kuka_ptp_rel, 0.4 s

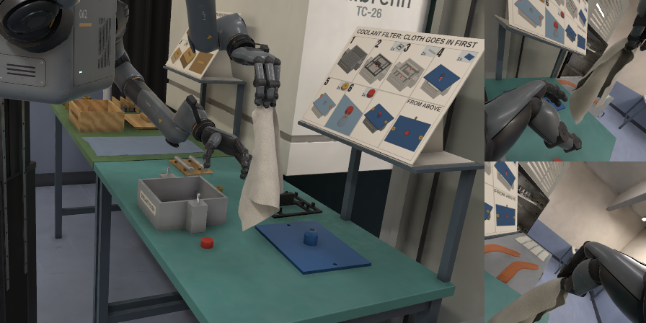R joints 127 15 -107 103 94 -106 154, 505 33 1194, 25 -35 -90, 52 -74 43, 0, tips 13 38 124, 24 49 124, 6 51 126, -13 48 120. L joints -26 62 -25 121 -36 5 143, 409 154 1002, 14 -86 -49, -99 -15 0, 75, tips 17 -1 124, 28 -92 125, 6 -93 125, -17 -93 121. Torso joints 785. Base. Camera 558 -1060 1366, -9 96 -28, 99 12 10

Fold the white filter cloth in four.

R: PTP_REL {A1 -0.02, A2 -0.03, A3 0.00, A4 -0.06, A5 -0.01, A6 -0.01, A7 -0.03}
R: GRIP(0.2)
L: GRIP(75.5)
